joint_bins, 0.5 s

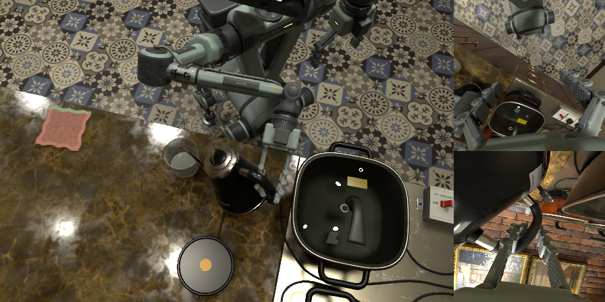R joints -30 133 50 112 57 -92 96, 614 -372 1095, 68 -66 -32, 70 71 2, 30. L joints 160 1 -120 62 -18 108 -128, 406 -47 1175, 0 0 -100, 0 100 0, 116. Torso joints 214. Camera 766 -582 1895, -34 21 -92, 51 86 0

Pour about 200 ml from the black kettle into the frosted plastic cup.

129 126 129 131 124 127 136 1 128 128 128 128 128 128 128 255 128
